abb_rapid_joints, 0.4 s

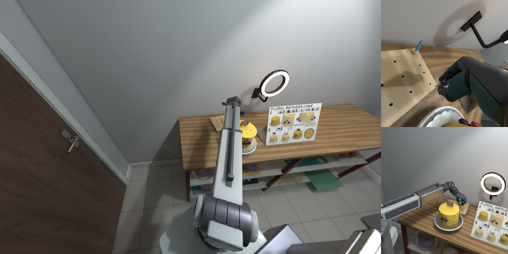R joints 44 89 197 -28 -63 38, 547 -584 959, -13 -3 -99, 21 -98 0, 7, tips 15 36 122, 24 58 122, 7 57 123, -8 28 67, -17 31 58. Torso joints 673. Base. Camera 25 131 1655, 62 -33 -71, -47 -88 0
MoveAbsJ [44.2,88.9,197.1,-28.3,-62.7,38.3], vmax, fine, tool0;
g_MoveTo 7.4;
Set_thumb [15.0,35.5,121.7];
Set_index [23.8,58.4,122.1];
Set_middle [6.7,57.3,122.5];
Set_ring [-7.8,28.0,67.2];
Set_little [-16.5,30.6,58.3];
Set_torso [672.6];
Set_base [0.0,0.0,0.0];

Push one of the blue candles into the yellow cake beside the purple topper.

MoveAbsJ [39.8,96.6,158.5,-32.9,-77.4,49.5], vmax, fine, tool0;
g_MoveTo 0.0;
Set_thumb [16.0,46.5,117.7];
Set_index [22.6,55.3,121.2];
Set_middle [5.7,52.3,120.5];
Set_ring [-7.9,28.8,63.7];
Set_little [-16.2,30.7,57.3];
Set_base [0.1,0.0,0.0];
